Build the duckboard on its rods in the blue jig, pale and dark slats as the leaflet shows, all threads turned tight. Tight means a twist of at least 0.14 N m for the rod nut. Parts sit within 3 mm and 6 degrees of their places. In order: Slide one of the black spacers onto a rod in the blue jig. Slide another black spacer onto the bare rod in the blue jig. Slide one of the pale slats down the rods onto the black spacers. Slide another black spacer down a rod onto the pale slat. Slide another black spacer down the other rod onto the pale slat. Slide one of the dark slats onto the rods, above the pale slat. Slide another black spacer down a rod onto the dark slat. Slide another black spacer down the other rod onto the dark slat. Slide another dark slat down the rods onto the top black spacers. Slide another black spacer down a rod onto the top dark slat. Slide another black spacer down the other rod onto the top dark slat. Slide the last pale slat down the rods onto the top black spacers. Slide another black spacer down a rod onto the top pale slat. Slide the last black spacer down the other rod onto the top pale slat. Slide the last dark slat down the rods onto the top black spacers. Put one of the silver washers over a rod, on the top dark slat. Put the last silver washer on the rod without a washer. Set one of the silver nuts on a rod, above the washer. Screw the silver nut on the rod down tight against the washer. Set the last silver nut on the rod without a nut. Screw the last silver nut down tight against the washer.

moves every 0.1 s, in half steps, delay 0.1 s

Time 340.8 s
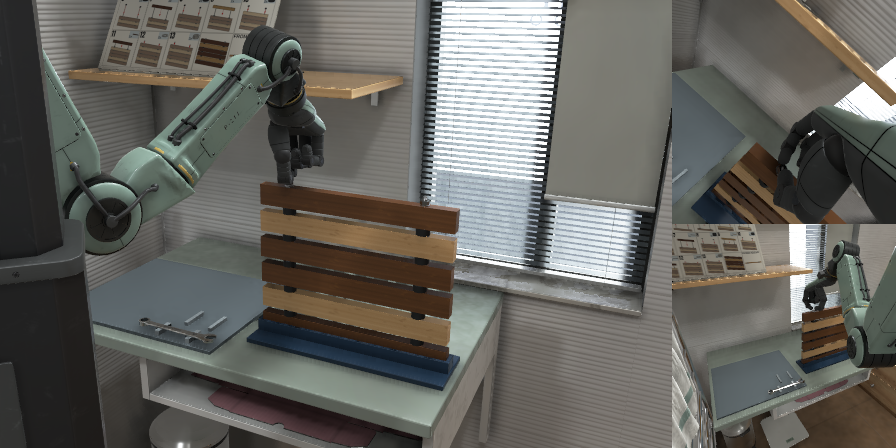C518 R480576531500600500529500596000t520541629i526566632m508553585r487550576e421565455

Rt503500500i499500499
Rt501497500i499503500
Rt501496500i499505500
Rt499497500i501504500
Rt494499500i505501500
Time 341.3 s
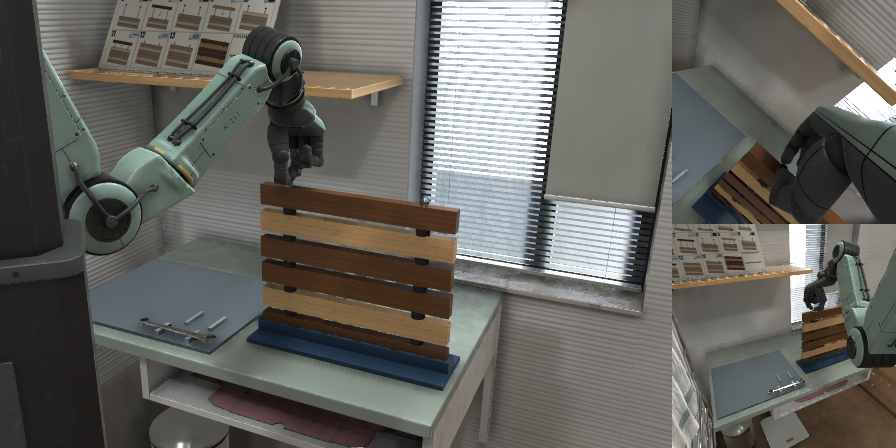C518 R480576531500600500529500596005t523538629i524570632m508553585r487550576e420566454

Rt490502500i509497500
Rt489504500i509495500
Rt493505500i505495500
Rt499505500i500495499
Rt504506499i497494498
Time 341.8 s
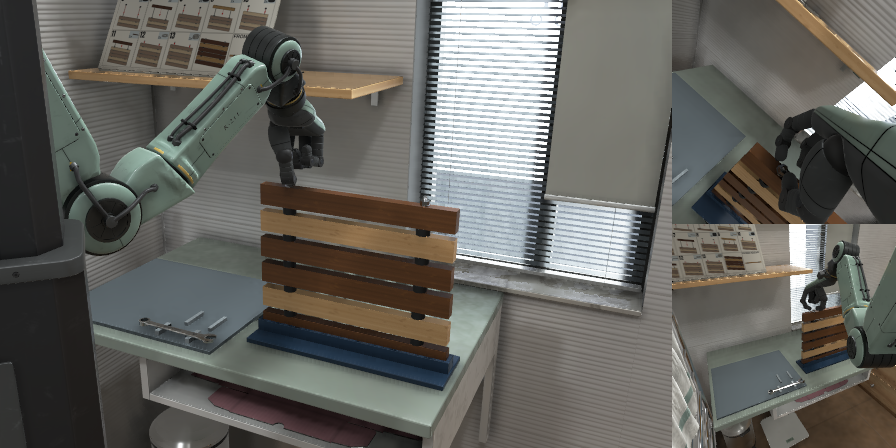C518 R480576531500600500529500596000t510541629i535566632m508553585r487550576e420566454

Rt506507499i496493498
Rt506504499i497496499
hold
Rt506503498i497497498
Rt506504497i496497497
